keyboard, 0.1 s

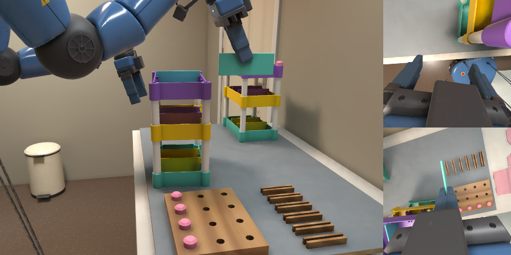R 110 52 688, 41 91 5, 11 0 -99, 3. L -163 197 981, 29 96 -2, -6 0 -100, 94. Base. Camera 394, 0 29 96, 100 0 0

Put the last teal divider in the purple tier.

R> a18 w16 x3
